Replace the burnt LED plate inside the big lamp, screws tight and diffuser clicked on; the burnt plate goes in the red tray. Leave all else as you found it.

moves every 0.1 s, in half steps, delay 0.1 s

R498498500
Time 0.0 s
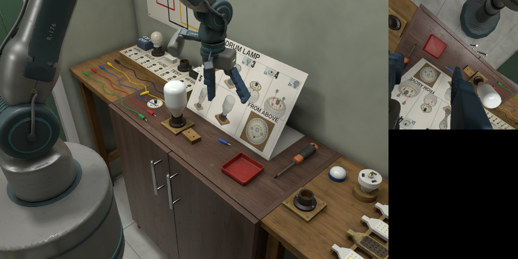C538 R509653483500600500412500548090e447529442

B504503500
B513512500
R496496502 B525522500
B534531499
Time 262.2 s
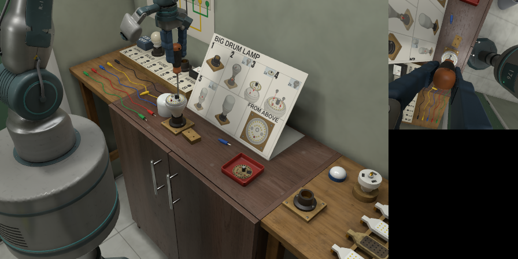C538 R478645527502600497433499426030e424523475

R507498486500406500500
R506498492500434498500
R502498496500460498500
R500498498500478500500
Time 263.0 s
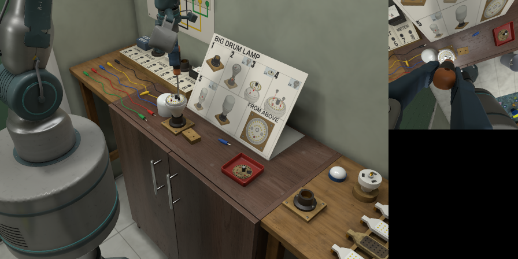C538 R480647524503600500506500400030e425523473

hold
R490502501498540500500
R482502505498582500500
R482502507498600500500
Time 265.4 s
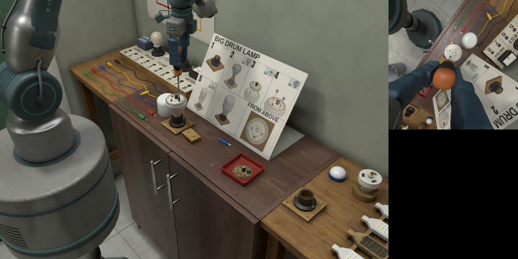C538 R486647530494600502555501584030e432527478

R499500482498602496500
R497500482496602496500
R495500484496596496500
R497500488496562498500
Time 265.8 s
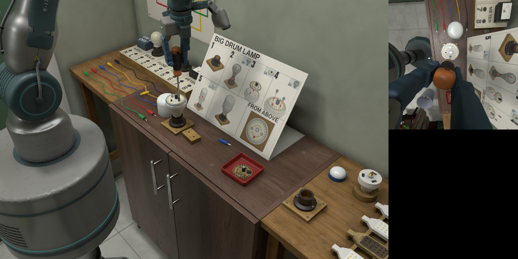C538 R486647526497600505597501525030e430525475

hold
R500500496496504498500
hold
hold
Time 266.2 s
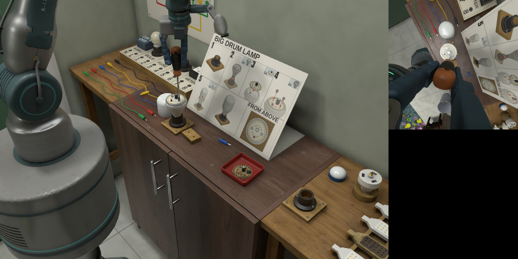C538 R485647526498600505600502498030e429525474

R500492498498490496500
R500486502498472498500
R502484508498434498500
R501490514500398498500
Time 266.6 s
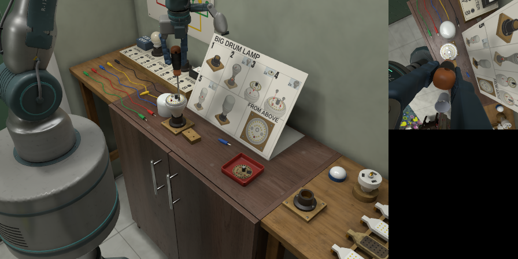C538 R486646526499600504599501513030e429525474

R499494518502382500500
R495498518502380500500
R491498518504378500500
R487498515504378500500
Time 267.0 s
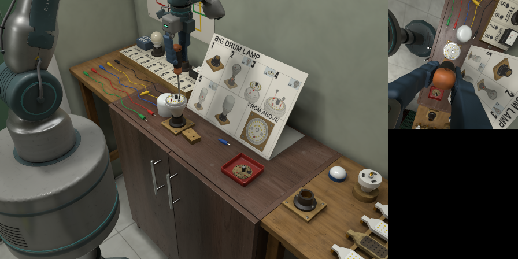C538 R486645529497600502565501576030e430526476

R483496511502380500500
R482496507502380500500
R482498505502378502500
R480498501500378502500
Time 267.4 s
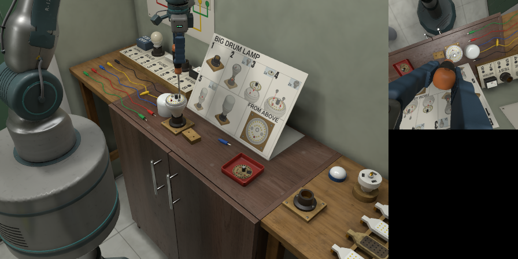C538 R483645532496600500482499598030e430526478

R480498497500378500500
R480496493502378500500
R483496489502378502500
R487498485500380502500
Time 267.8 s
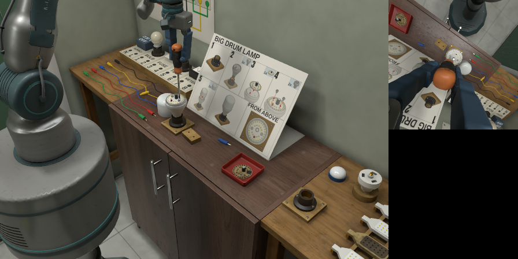C538 R480645532498600497412499547030e428526478

R489498483500380500500
R493498482500378500500
R497496482500378500500
R499498480500378500500
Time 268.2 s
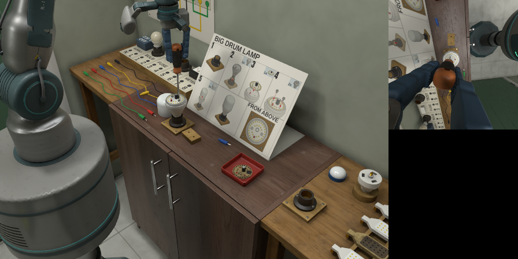C538 R478645529500600497408499462030e425524476

R505498482500378498500
R507498482500382498500
R507498488500406500500
R506498492500434500500
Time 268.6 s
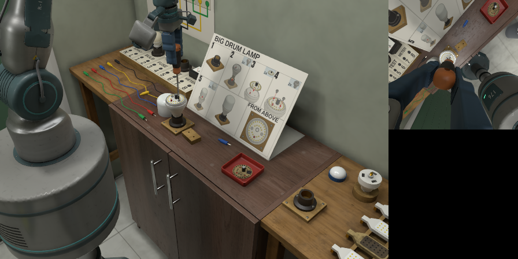C538 R479646525503600498471499404030e424523473

R504498496500462498500
R500498496500478498500
R498504498
R498510498502496500500
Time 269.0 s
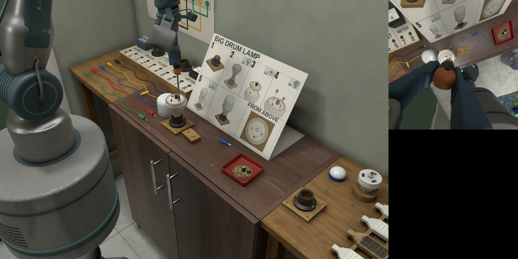C538 R480646524504600500505499400030e424523473

hold
R498502498500500500500
hold
hold
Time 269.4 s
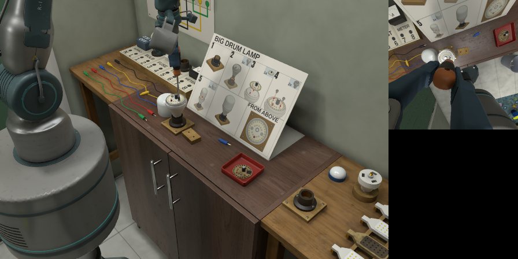C538 R480647524503600501507500400030e425523473

R490500501500542500500
R482500503500582500500
R482500507498600500500
R485500511500602502500
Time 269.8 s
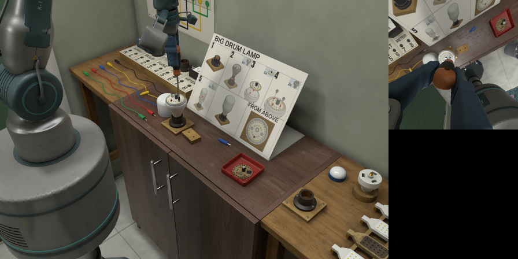C538 R479647525504600499479500402030e424523473

R489500513500602504500
R493500514500602504500
R495500516502602502500
R499500516502602502500
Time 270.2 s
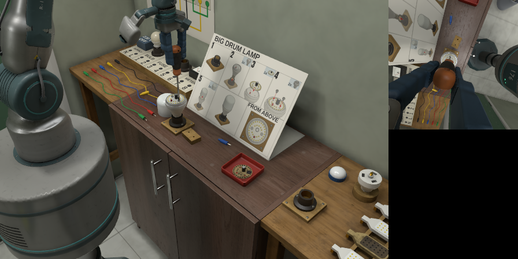C538 R477647528503600496419500442030e425524476

R501500514502602502500
R505500514504602502500
R507500512504602500500
R509500511504602500500
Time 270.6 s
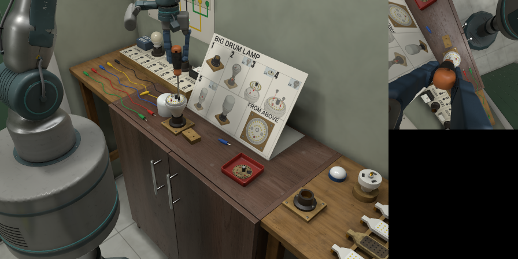C538 R478647531499600494401500512030e427526479

R512500509502602498500
R514500507502600498500
R514500503504600498500
R516500499504602496500
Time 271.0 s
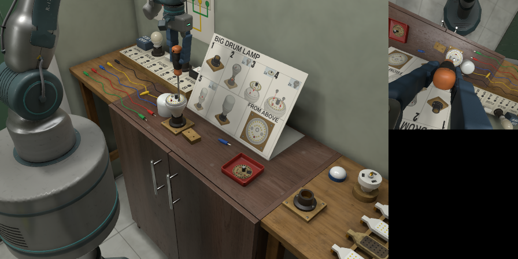C538 R481647532496600495435501576030e430527480

R514500495502602496500
R514500495502602496500
R512500491502602496500
R511500489500598496500
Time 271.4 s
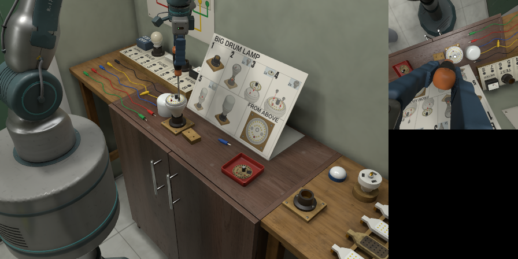C538 R484647531494600499502501600030e432528479

R509500490500576496500
R496498500500486500500
hold
hold
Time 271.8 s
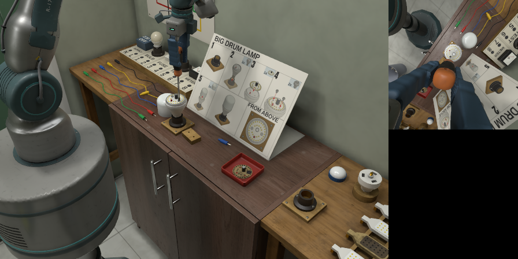C538 R485647531493600501532501595030e432527479

hold
hold
R500498496500530496500
R502500492500562494500
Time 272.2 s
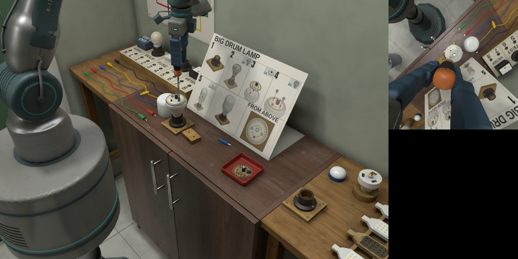C538 R485647530494600501531501595030e432527478

R503500490500576494500
R505500490500572496500
R502500494498548498500
hold
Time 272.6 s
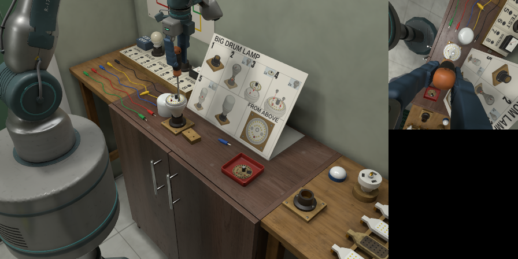C538 R485647529496600503570500571030e431526477

R500500498500504496500
hold
hold
R500500496498526496500
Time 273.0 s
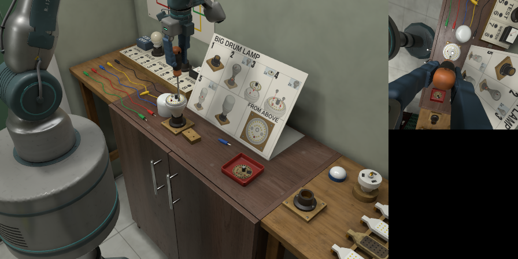C538 R485647528496600504576501565030e431526476

R500500492498548496500
R501500490498558496500
R499500490500556498500
R500500492498538498500
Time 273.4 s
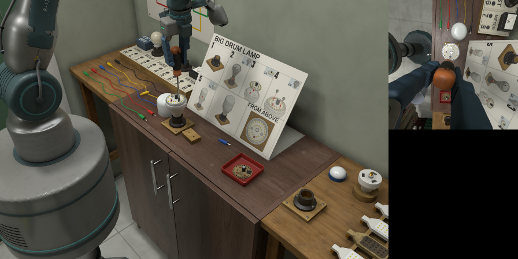C538 R485647528497600504590501544030e430526475

hold
R500500498
hold
hold
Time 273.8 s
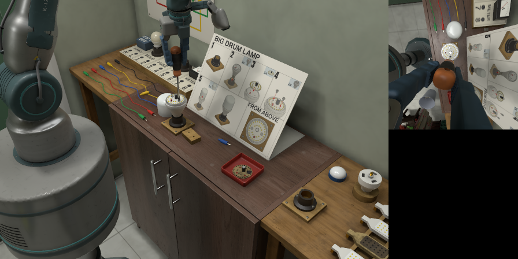C538 R486647527497600504595501530030e430525475

R500494498498496496500
R500488500498490496500
R500482500
R502478496
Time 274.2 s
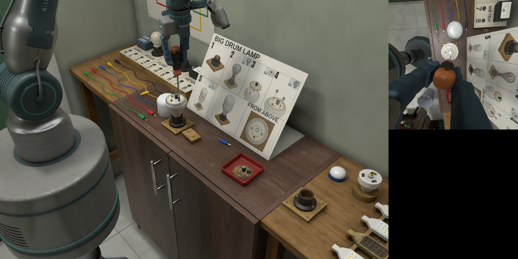C538 R486646527498600504594500534030e430525475

R509474488500504500500
R523468477498510502500
R544472460494520506500
R563482447490530507500
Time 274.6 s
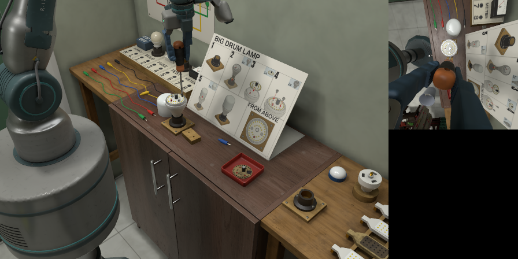C538 R491640523497600502596502527030e430525472

R579496434488538507500
R586506426486542507500
R588512422484542507500
R588518422482540507500
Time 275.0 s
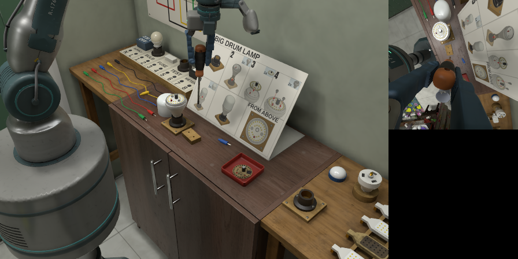C538 R506641510491600496600509501030e439528472

R588524424484540505500
R588528424484540505500
R588530424484540505500
R588534424482540505500
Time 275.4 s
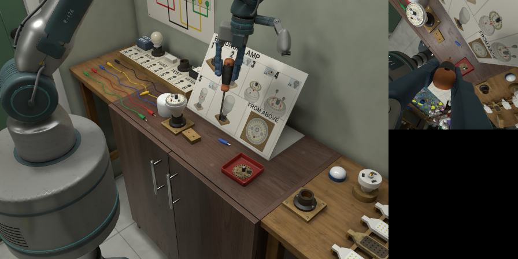C538 R526646495483598488595513471030e456538471

R586540424484538503500
R586544426484536501500
R584546426484534499500
R582550430484534497500
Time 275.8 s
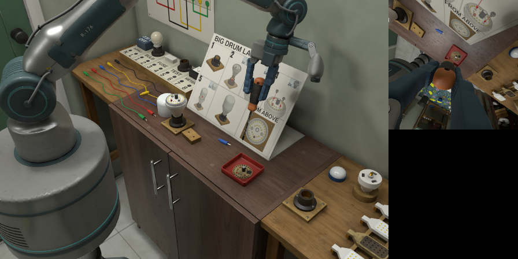C538 R545655479476595483583511445030e474554468

R577554434486532495500
R571556440488530495500
R556558453490522495500
R540558466492516496500
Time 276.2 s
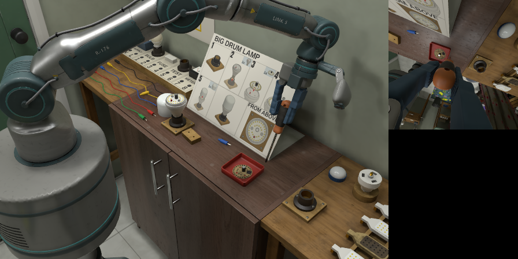C538 R561666466473594480568504426030e488575463

R521550481494508496500
R508540492498504496500
R500526498
R498516500
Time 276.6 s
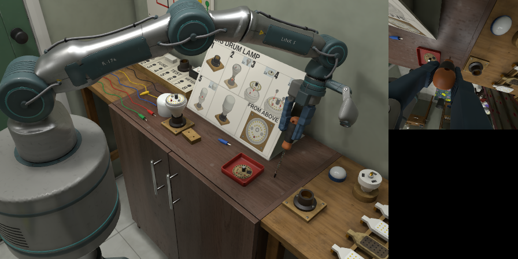C538 R566677463473594479563500422030e493589462

R502508504
R507508510502500496500
R517514519506500492500
R529524526513500485500
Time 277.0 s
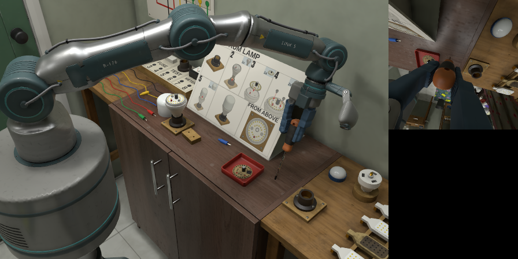C538 R567679464474594479563500423030e494592462

R535532528515500481500
R533536528515500481500
R531542528515500481500
R531546528517500479500
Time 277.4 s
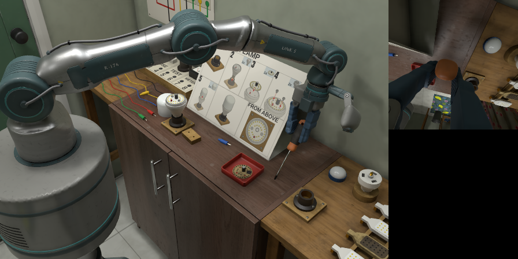C538 R575685470484598487563500423031e494595463

R529546526517500477500
R525546521517500477500
R521546519517500477500
R519548517517500479500
